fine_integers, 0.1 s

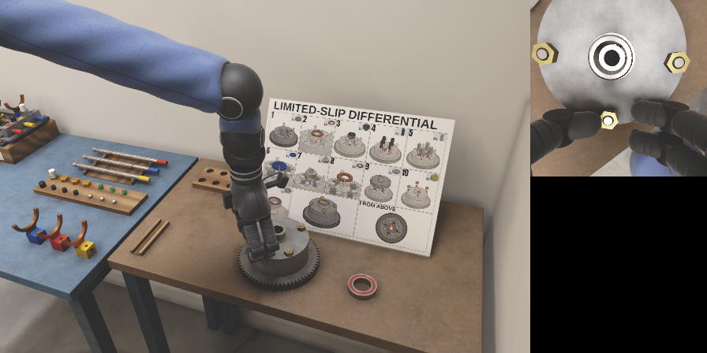R 541 -681 878, 0 0 -100, -98 -18 0, 25, tips 0 -27 160, 15 20 160, -15 20 160. Base. Camera -132 -587 1524, 81 -15 -57, -22 -97 -6
54064,-68109,87820,24088,-20166,43,2470,0,-2716,16014,1517,1984,15954,-1517,2026,15983,0,0,0

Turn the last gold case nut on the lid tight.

54721,-68990,87626,24003,-20227,27,1897,0,-2054,15805,1517,2039,15999,-1517,2030,15974,-4,-9,-5
